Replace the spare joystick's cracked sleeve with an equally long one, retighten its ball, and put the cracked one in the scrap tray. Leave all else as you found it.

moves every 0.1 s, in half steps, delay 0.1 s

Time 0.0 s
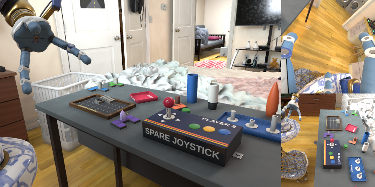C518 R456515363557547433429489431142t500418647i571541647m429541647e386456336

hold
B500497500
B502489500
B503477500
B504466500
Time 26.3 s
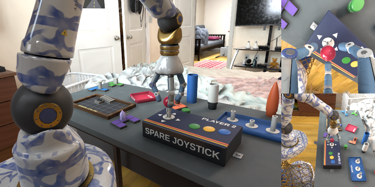C518 R525560417500600500574500432055t500465647i531518647m470518647e475456366

R500498500500606500500
R500500500500604500500
R500500500499604501500
R500500500499602501500
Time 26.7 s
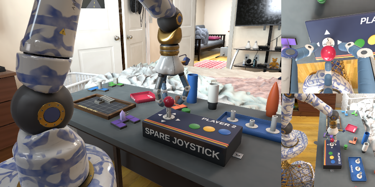C518 R525560417500600500503500400055t500465647i531518647m470518647e474456368

R500500500500586500500
R500500500500562500500
R500500500500532500500
R500500500500510500500
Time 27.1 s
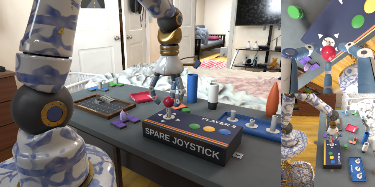C518 R525560417500600500449500414055t500465647i531518647m470518647e473456368

hold
hold
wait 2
R500500500
R500502500
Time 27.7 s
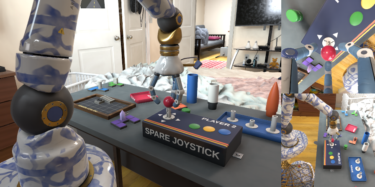C518 R525560417500600500447500415055t500465647i531518647m470518647e473456368

hold
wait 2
R500500500t500506500i495497500m505497500
Rt500511500i490494500m510494500
Rt500512500i489494500m510494500
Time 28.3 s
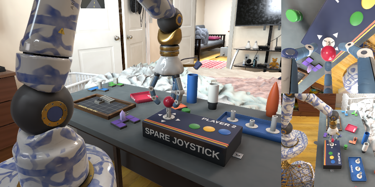C518 R525560417500600500447500415050t500468647i529517647m472516647e473456368

Rt500503499i496498499m503498499
R500500500499498501500t500506498i491495497m508495497
Rt500510496i487492494m513492494
Ri487492494
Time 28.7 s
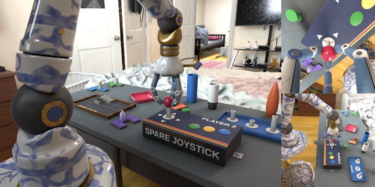C518 R525560417500600500448500415035t500475646i522513647m478513646e473456369

R500500500500498500500
R500500500501492499500i487492494m512493495
R500500500501482499500m513493494
R500500500500466500500t500509496
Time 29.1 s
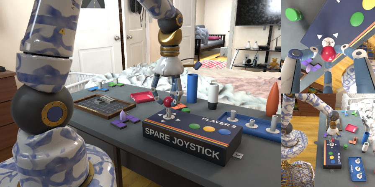C518 R525561417500600500452500412032t500476646i521513646m479512646e473456368

R501500501500448500500t500510496
R501498501500424500500i487492494m514493494
R500498500501406499500i486491493e510500490
R500500500501396499500
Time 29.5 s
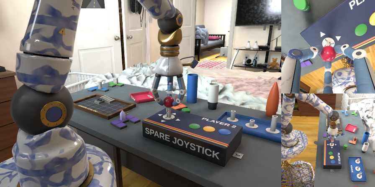C518 R525561417500600500497500400032t500477646i521513646m479512646e474456367

R500498500501394499500
R501498501500394500500
R501498501500394500500
R501498501503394500500
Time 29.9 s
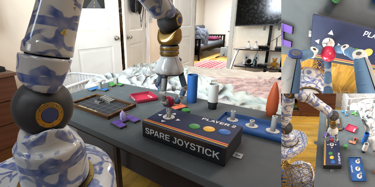C518 R525561417500600499569500428032t500477646i520513646m479511646e476457366

R501498501503394500500
R501498501501394499500i488490494m516494494
R501498501501396499500
R501498501501394499500e511502488
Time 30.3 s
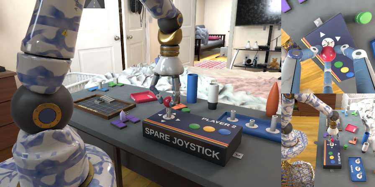C518 R525561417500600500600500500032t500476646i520512646m479511646e477457365

R500498503500394500500
R500498503500394500500
R500498503501394499500
R500498503503396500500
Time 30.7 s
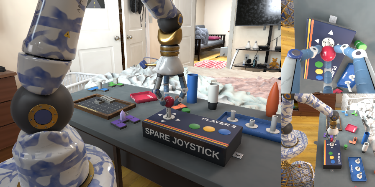C518 R525561417500600499570500571032t500476646i521511646m479511646e479457363

R500498503501394501500
R499498501500394500500
R499498501501394499500e512502487
R499498501501394499500
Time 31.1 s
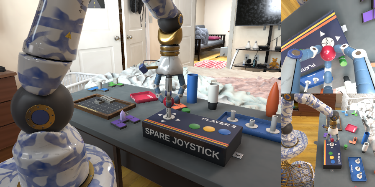C518 R525560417500600500498500600032t500476646i521511646m480511646e481457361

R499498501501394501500
R499498501500394500500t500512495i486493493m513494493
R500500500500394500500
R500498500500394500500
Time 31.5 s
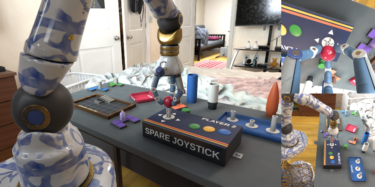C518 R525560417500600500427500568032t500476646i521511646m480512646e483458359

R499498501501394501500
R499498501501394501500e522508482
R499498501500394500500
R500498500501394499500
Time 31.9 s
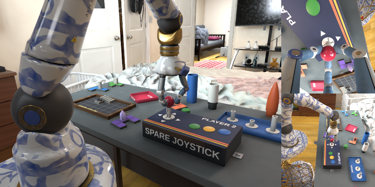C518 R525560417500600500400500505032t500476646i521512646m480512645e486459357

R500498500503398500500
R500498500500416500500
R499498501500438500500
R499498501500466500500
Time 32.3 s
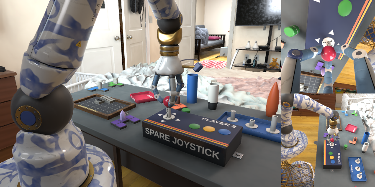C518 R525560417500600500426500433032t500477646i521513646m480512645e491461353

hold
hold
Rt500508497i489493495m510494496
Rt500503499i496498499m503498499
R500498500500502500500t500499500i501500500m499500500
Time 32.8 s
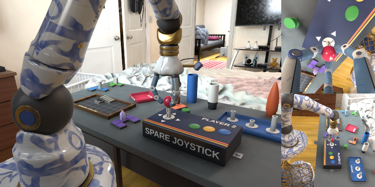C518 R525560417500600500433500426032t500477646i522513646m480513646e491461352

R500498500500504500500t500499500i501501500m499501500
R500498500500510500500t500498500i501501500m499501500
R500500500500518500500t500498500i501501500m498501500
R500500500500538500500t500494500i505503500m495502500
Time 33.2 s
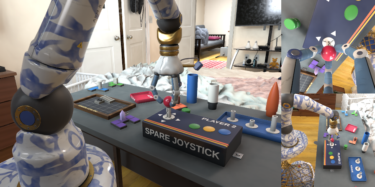C518 R525560417500600500429500430037t500475646i524514647m478514646e491461353

R500500500500558500500t500491500i507504499m493503500
R500500500499580501500i506503500m493503501
R500500500499596501500
R500498500500602500500
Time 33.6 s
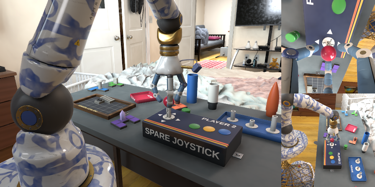C518 R525560417500600500404499472052t500466646i529517646m471517646e487459356

R500498500500604500500t500499501
R500500500500604500500
R500500500499606501500
R500500500499606501500e492498509
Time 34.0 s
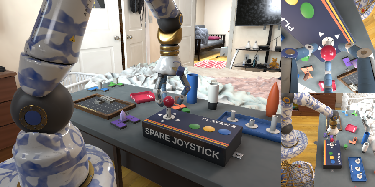C518 R525560417500600500408500540054t500465647i530517647m470517647e484458358

R500500500497604500500
R500500500499604499500
R499498501500604500500
R500498500500604500500
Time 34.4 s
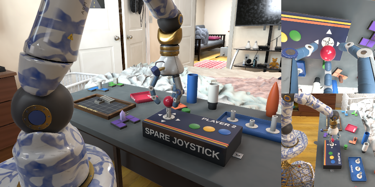C518 R525560417500600500474500597054t500465647i530517647m470517647e481457361

R501500499499604501500
R500500500499604501500
R500500500500604500500
R500500500500604500500
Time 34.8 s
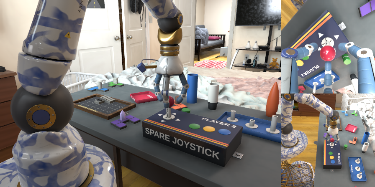C518 R525560417500600500550500587054t500465647i530517647m470517647e478457363

R500500500500606500500
R500500500499606501500
R500498500499604501500
R500498500499604501500e499500501
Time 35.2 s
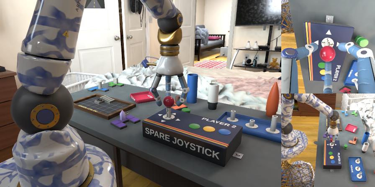C518 R525560417499600500597501525054t500465647i530517647m470517647e477457365

R500500500500604500500
R500500500500606500500
R499500501499606501500
R500500500499604501500
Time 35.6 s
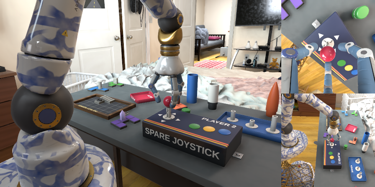C518 R525560417500600500585500448054t500465647i530517647m470517647e476457366

R501500499497604500500
R499500499499606499500
R500500500500604500500
R500500500499604501500
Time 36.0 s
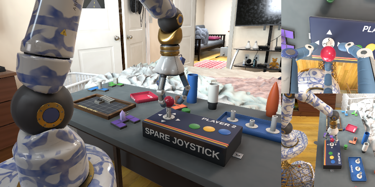C518 R525560417500600500523500403054t500465647i530517647m470517647e474456367

R500500500499602501500
R500500500500584500500
R500498500500562500500
R500498500500532500500
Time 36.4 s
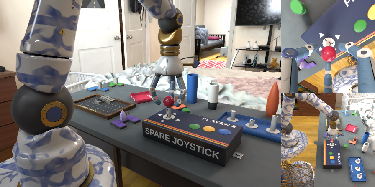C518 R525560417500600500456500410054t500465647i530517647m470517647e473456368

R500500500500510500500
hold
hold
Rt500504500i497498500m503498500
R499500499497498500500t500509500i492496500m508496500
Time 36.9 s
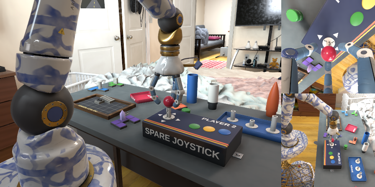C518 R525560417500600500448500415054t500465647i530517647m470517647e473456368

Rt500513500i489494500m511494500
R500500500500498500500t500504499i496498499m505498499
Rt500507497i491494496m510494496
R500500500500498500500t500503499i498498499m502498499
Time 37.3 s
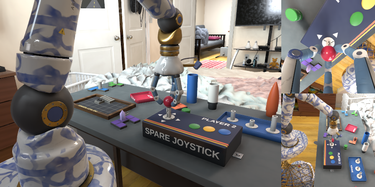C518 R525560417500600499449499414035t500475647i522513647m478513647e473457369

Rt500507498i492495497m508495497
R500498500500496500500t500511497i487492495m513493495
R500500500500490500500t500513495i484491493m516491493
R500500500500482500500
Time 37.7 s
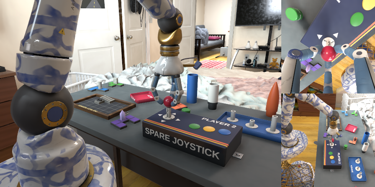C518 R525560417500600499451499413032t500477646i521513646m479512646e473457369

R500498500500468500500
R500498500500450500500m516492493
R500498500501424499500e508500491
R500498500501404499500
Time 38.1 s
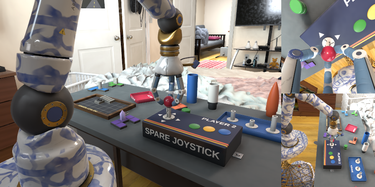C518 R525560417500600499481499402031t500477646i520513646m479512646e474456368

R500498500500398500500
R500498500500396500500
R500498500501394501500
R500498500501394501500
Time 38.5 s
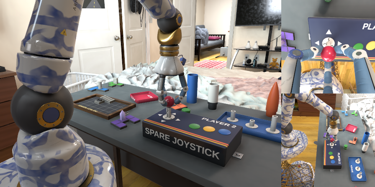C518 R525560417500600499555499416032t500477646i520513646m479511646e475457367

R500498500501394499500
R500498500501394499500i486490493m517493492
R501498501501394501500
R501498501501394501500e512502490
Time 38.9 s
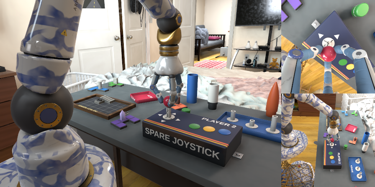C518 R525560417500600499598500481031t500477646i520513646m479512646e476457366

R501498501500396500500
R500498503501396499500
R500498503503394500500m517494493
R500498503501394501500
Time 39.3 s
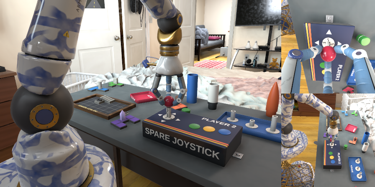C518 R525560417500600500583500556031t500477646i520512646m479511646e478457364

R500498503500394500500
R500498503500394500500
R500498503500394500500e514502488
R500498503501394501500
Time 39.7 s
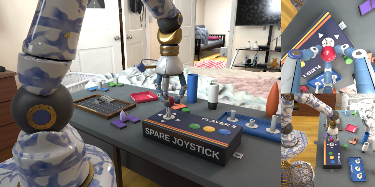C518 R525560417500600499517501599031t500477646i521512646m479512646e480457362

R499498501501394501500
R497498503503394500500
R499498501501396499500
R499498501500396500500
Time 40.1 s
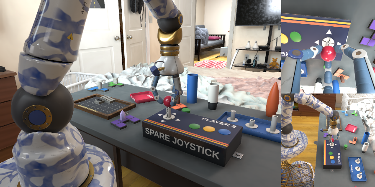C518 R525560417500600500449500586031t500476646i521512646m480512646e482457360

R499498501500394500500e519506485
R499496501501394501500
R499496501501394501500
R499496501500394500500
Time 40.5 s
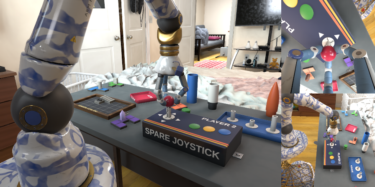C518 R525560417500600500401500515031t500477646i521512646m480512646e486459357

R499494501500394500500
R499494501500398500500
R500492500500416500500
R500492500500438500500
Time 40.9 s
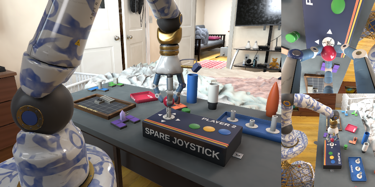C518 R525560417500600499419500442032t500477646i522512646m480513646e490460354

R500494500501466501500
Ri483491492m515493493
hold
hold
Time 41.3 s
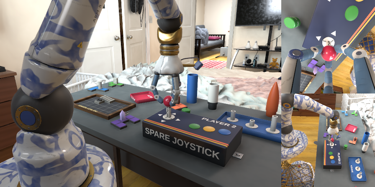C518 R525560417500600500433499426032t500477646i522513647m480513646e491461353

Rt500506498i491495497m508496497
Rt500499500i500499500m501500500
R500494500500502500500i501500500m499500500
R499496499500504500500t500498500i501501500m499501500
R499498499500510500500t500498499i501501499m498501499
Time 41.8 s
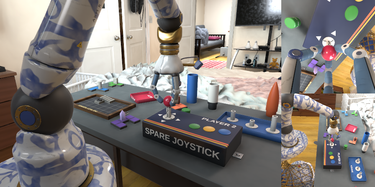C518 R525559417500600500432500427035t500476646i523513647m479513647e490460353

R500500500500518500500t500497500i502502500m498501500
R500500500500536500500t500492500i507504500m492504500
R500500500499558499500t500491501i507504500m492504500
R500500500499582499500m493503500
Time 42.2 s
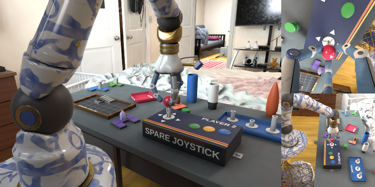C518 R525559417500600500418500442045t500470646i527516647m475516647e488460354

R500500500500600500500
R500500500500606500500
R500500500500608500500t500499500
R500500500500610500500
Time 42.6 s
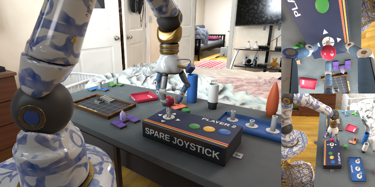C518 R525559417500600500401500513054t500465647i531518647m470518647e484458358

R500500500500608500500e492498509
R500500500499608501500
R501502499499610501500
R500500500499608499500
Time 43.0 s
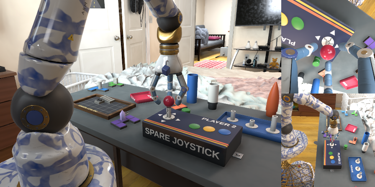C518 R525559417500600500443500582055t500465647i531518647m470518647e482457360

R500500500499608499500
R500500500500608500500
R500500500500608500500
R500500500500608500500
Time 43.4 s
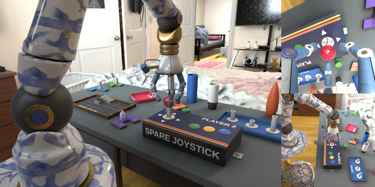C518 R525560417500600499521500598055t500464647i531518647m470518647e479457363

R500500500500610500500
R500500500500608500500
R500500500500608500500
R500500500499610501500
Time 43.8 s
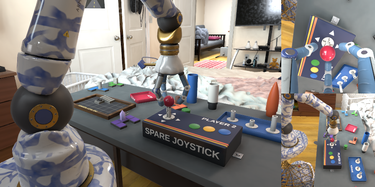C518 R525560417500600500586500551055t500464647i531518647m470518647e477457364

R500500500499608501500
R500500500500608500500
R500500500499608499500e497500500
R499500499500608500500
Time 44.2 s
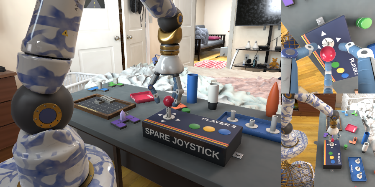C518 R525560417500600500596500472055t500464647i531518647m470518647e476457366

R501502499500606500500
R500500500500588500500
R500500500499562501500
R500500500500532500500
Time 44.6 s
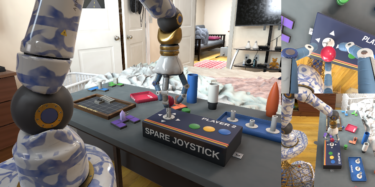C518 R525560417500600500555500416055t500464647i531518647m470518647e475457366

R500500500500510500500
hold
hold
R499500499t500503500i497498500m502498500
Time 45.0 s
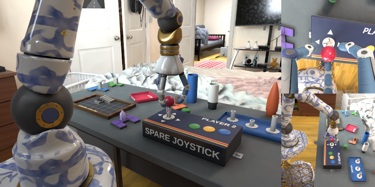C518 R525560417500600500547500412055t500464647i531518647m470518647e475457367

R497500497501500499500t500509500i492495500m507496500
R499500499t500512500i489494500m510494500
R500500500500498500500t500502499i498499499m502499499
Rt500506498i493496497m508496497
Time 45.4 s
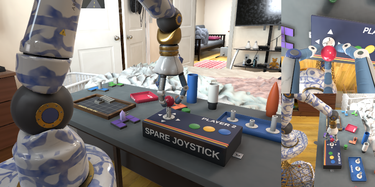C518 R525560417500600500547500412037t500474647i523514647m477513647e475456366

Rt500504500i499499500m504498500
R499500499500498500500t500503501i501500501m503498501
Rt500499500i499499500m500500501
R500500500500492500500t500504498i492495497m506497497
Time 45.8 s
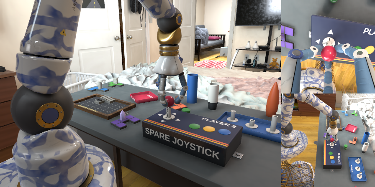C518 R525560417500600500548500412035t500475647i524513647m479512647e475456366

R500500500500482500500t500509496i486492494m511494494
R500500500500466500500i488493495
R500498500500448500500i489493495
R500498500500426500500
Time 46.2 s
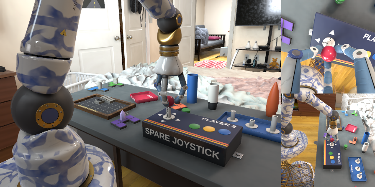C518 R525560417500600500564500423032t500477646i522513646m480511646e475456366

R500500500501408499500i488492494m511495495
R500500500501402499500t500509496i487492494m512494495
R500498500500400500500
R501500501500398500500
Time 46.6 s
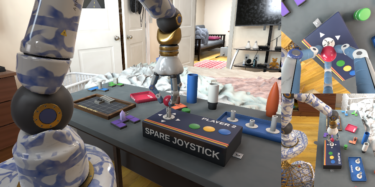C518 R525560417500600500600500491032t500477645i521513646m480511645e476456365

R501500501500398500500e511500491
R499500501500400500500
R500500503500400500500
R500500503501398499500
